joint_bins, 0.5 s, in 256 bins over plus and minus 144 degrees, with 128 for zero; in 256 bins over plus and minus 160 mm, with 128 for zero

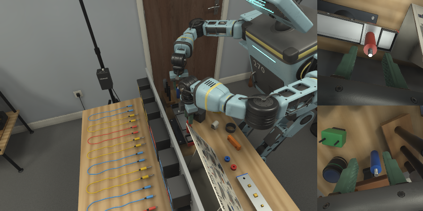R joints 103 52 -96 105 -98 79 -27, 477 -275 121, 0 0 -100, 99 -17 0, 43. L joints 111 17 -96 81 91 -85 64, 537 57 185, 0 1 -100, 0 100 1, 44. Torso joints 450. Base. Camera 790 719 937, -12 -73 -68, -96 25 -9

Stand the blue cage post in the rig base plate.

128 132 126 128 128 126 109 100 128 128 128 128 128 128 128 101 128 128 128 128
